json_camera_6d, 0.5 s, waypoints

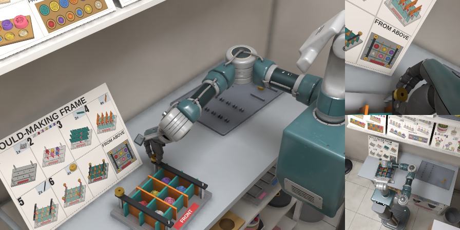R -55 130 1371, 0 80 61, -49 -53 69, 17, tips 12 30 124, 22 62 125, 2 62 125, -10 43 56, -22 42 51. Base. Camera 1034, -1 -79 -61
{"arm": {"position": [-0.055, 0.130, 1.371], "rotation": [-0.873, 0.296, -0.387, -0.487, -0.529, 0.695], "gripper": 0.017, "thumb": [0.012, 0.030, 0.124], "index": [0.022, 0.062, 0.125], "middle": [0.002, 0.062, 0.125], "ring": [-0.010, 0.043, 0.056], "little": [-0.022, 0.042, 0.051]}, "base": [0.000, 0.000, 0.000]}

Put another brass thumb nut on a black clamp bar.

{"arm": {"position": [-0.055, 0.130, 1.373], "rotation": [-0.818, -0.347, 0.459, 0.575, -0.498, 0.649], "gripper": 0.002, "thumb": [0.017, 0.065, 0.107], "index": [0.020, 0.043, 0.117], "middle": [0.005, 0.043, 0.115], "ring": [-0.010, 0.043, 0.056], "little": [-0.021, 0.041, 0.052]}, "base": [0.000, 0.000, 0.000]}
